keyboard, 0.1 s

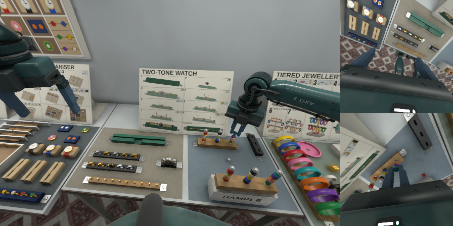R 263 394 356, 1 100 0, 84 -1 -54, 15. L -300 204 257, 0 100 1, 99 0 11, 110. Base. Camera 494, 0 64 77, 100 0 0

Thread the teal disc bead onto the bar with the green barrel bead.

R> f1 x4
